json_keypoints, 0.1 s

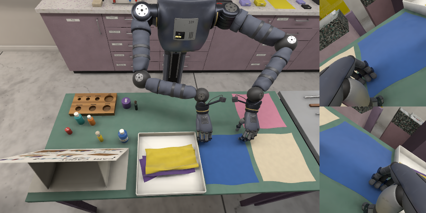R 577 91 20, 7 14 -99, 100 0 7, 39, tips 15 20 124, 21 74 125, 4 74 125, -13 75 122, -27 77 109. L 580 273 21, 7 -14 -99, -100 1 -7, 39, tips 15 -20 125, 21 -74 125, 4 -75 125, -13 -75 122, -27 -77 109. Base. Camera 978 -198 826, -59 6 -80, 6 100 3
{"right": {"points": [569.3, 74.6, 138.8, 547.6, 91.3, 18.2, 606.9, 91.1, 22.2], "thumb": [15.2, 19.7, 124.4], "index": [21.2, 73.8, 125.4], "middle": [4.1, 74.4, 125.1], "ring": [-12.7, 74.9, 121.7], "little": [-27.4, 76.7, 109.3]}, "left": {"points": [572.2, 289.5, 139.4, 550.6, 273.2, 18.8, 609.6, 272.5, 22.9], "thumb": [15.4, -20.0, 124.5], "index": [21.4, -73.6, 125.4], "middle": [4.2, -74.6, 124.9], "ring": [-12.6, -74.9, 121.8], "little": [-27.3, -76.7, 109.3]}, "base": [0.0, 0.0, 0.000]}

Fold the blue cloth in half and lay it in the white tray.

{"right": {"points": [569.5, 74.8, 136.6, 547.7, 91.5, 16.1, 607.0, 91.2, 20.0], "thumb": [15.2, 19.2, 124.7], "index": [20.8, 73.5, 125.4], "middle": [4.1, 74.8, 125.1], "ring": [-12.8, 75.2, 121.7], "little": [-27.3, 77.0, 109.4]}, "left": {"points": [572.4, 289.6, 136.2, 551.0, 273.3, 15.6, 609.5, 272.7, 19.6], "thumb": [15.3, -20.2, 124.5], "index": [20.9, -73.7, 125.4], "middle": [4.1, -74.4, 124.9], "ring": [-12.6, -75.4, 121.7], "little": [-27.2, -76.9, 109.4]}}
